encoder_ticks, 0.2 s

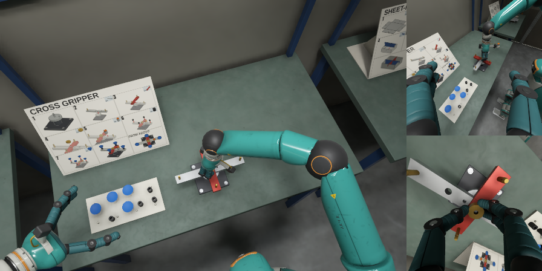R joints 125 27 -119 77 -49 60 107, 504 -5 95, 0 0 -100, -62 79 0, 17, tips 0 -17 144, 12 14 145, -12 20 146. L joints 36 73 35 105 -62 95 -108, 387 338 404, 45 -75 -48, -86 -51 -2, 126, tips 0 75 145, 12 -74 147, -12 -74 147. Torso joints 476. Base. Camera 198 133 1108, 39 -13 -91, -30 -95 1
3465,2355,693,2921,1488,2729,3266,17,0,-17,144,12,14,145,-12,20,146,2453,2874,2444,3240,1347,3123,816,126,0,75,145,12,-74,147,-12,-74,147,476,0,0,2048

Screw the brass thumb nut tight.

3479,2344,669,2913,1517,2713,3409,1,0,8,132,12,0,139,-12,-4,136,2454,2874,2442,3236,1346,3124,813,126,0,75,145,12,-74,147,-12,-74,147,476,0,0,2048
